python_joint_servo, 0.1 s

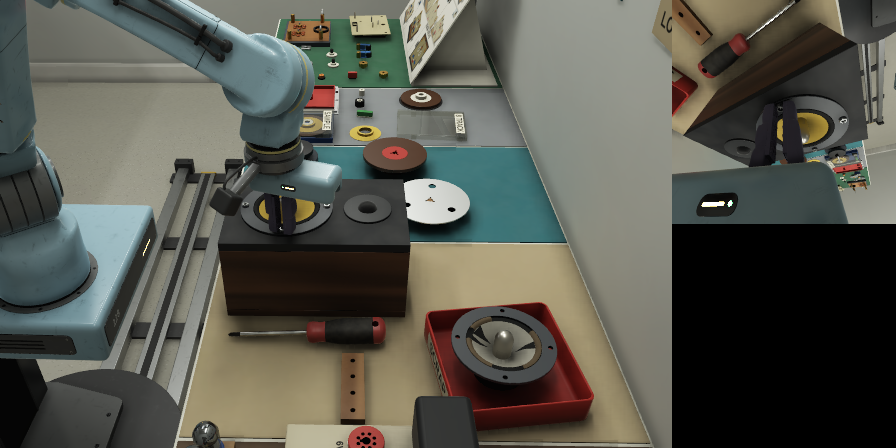R joints 54 19 44 108 -34 69 -95, 471 -135 143, 0 0 -100, -96 29 0, 8. Torso joints 383. Base. Camera 570 -805 641, -3 80 -60, 100 4 -1
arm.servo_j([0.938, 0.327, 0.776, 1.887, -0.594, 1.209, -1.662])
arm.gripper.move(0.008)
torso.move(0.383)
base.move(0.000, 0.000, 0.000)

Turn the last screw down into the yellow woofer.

arm.servo_j([0.854, 0.305, 0.671, 1.887, -0.548, 1.196, -1.234])
arm.gripper.move(0.005)
